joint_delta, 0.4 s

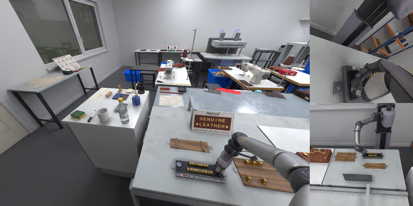R joints 99 59 43 65 142 84 42, 419 -358 39, 0 0 -100, -57 82 0, 17, tips 12 24 104, 20 53 104, 5 55 105, -9 36 47. Torso joints 813. Base. Camera 139 -4 674, 82 0 -57, 0 -100 0

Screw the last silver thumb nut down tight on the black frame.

R501507500503508493517485t510527489i498490496m499487494r500500500 B500500500
